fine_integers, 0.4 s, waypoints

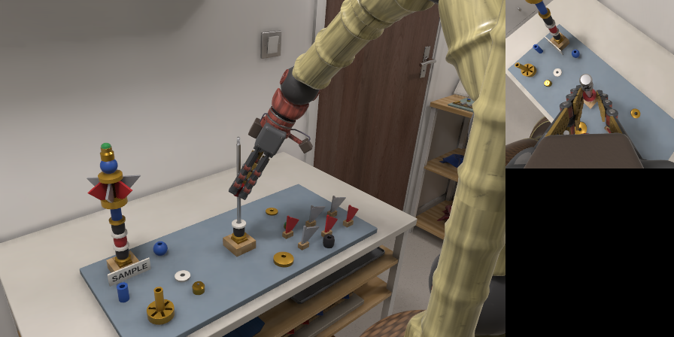R 592 27 977, 30 33 -89, 75 -66 0, 28. Base. Camera -172 520 1471, 74 -51 -44, -56 -83 1
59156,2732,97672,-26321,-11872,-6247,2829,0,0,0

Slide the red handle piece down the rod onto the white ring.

59190,2781,90535,-26344,-11874,-6277,2502,-14,10,-1
